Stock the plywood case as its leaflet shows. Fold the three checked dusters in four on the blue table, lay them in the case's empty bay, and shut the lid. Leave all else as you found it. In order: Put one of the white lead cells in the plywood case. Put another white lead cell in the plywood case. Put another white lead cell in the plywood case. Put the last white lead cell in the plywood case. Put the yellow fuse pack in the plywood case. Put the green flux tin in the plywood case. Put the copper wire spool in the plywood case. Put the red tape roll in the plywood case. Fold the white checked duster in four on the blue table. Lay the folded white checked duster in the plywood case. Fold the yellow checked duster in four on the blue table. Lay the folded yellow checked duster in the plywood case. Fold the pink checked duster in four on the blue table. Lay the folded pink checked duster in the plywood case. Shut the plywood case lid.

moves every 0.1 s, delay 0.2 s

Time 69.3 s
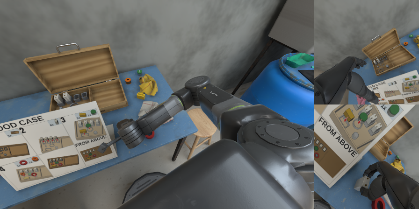C553 R463644315500600499448501585030t515523624i524567625m506568625r490540563l479540557e543586337 L401535308500600500550500413096t515512623i521394624m504394625r487393622l472396602e374534237 E470552

R501491499r500500497l500500498
R501486500
R502483501r500501497l500501498e502495502
R503480504e504494503
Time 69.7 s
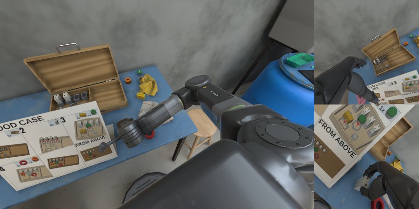C553 R463642315500600499448501585030t515523624i524567625m506568625r490540559l479540554e543586337 L401535308500600500550500413096t515512623i521394624m504394625r487393622l472396602e374534237 E470552

R505477506
R507474509r500501499l500501499
R509471512
R509471517
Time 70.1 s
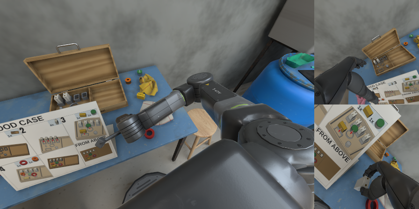C553 R464634317500600499448501585030t515523624i524567625m506568625r490541557l478541552e544583338 L401535308501600500550500413096t515512623i521394624m504394625r487393622l472396602e374534237 E470552

R508472522500502500500r499501499
R507475528500505500500
R505477534501508500500
R503480539501510500500
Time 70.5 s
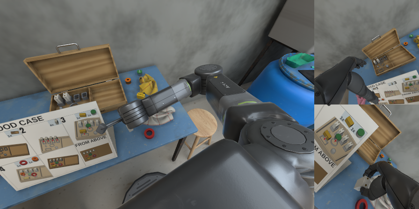C553 R467624324500600499449501586030t515523624i524567625m506568625r490542556l478542551e549576341 L401535308500600500550500413096t515512623i521394624m504394625r487393622l472396602e374534237 E470552

R502480543500512500500
R500481545500512501500
R497482545501512501500
R492483545501512500500
